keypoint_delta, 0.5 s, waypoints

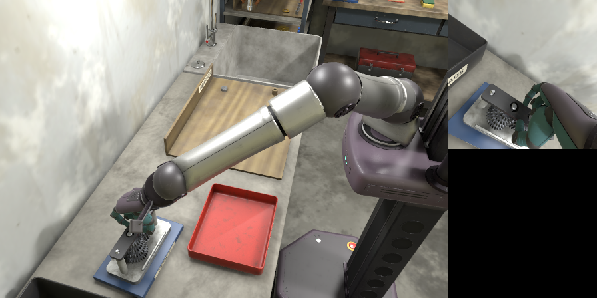R -206 731 497, 0 100 0, -93 0 37, 18, tips 17 24 107, 18 68 108, 7 45 62, -10 43 56, -22 42 51. Base. Camera 1697, 1 68 73, 100 -1 0

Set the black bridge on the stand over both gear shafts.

R500503500486499506514499495t500504499i500496498m500500500r500499500l501500500 B500500500
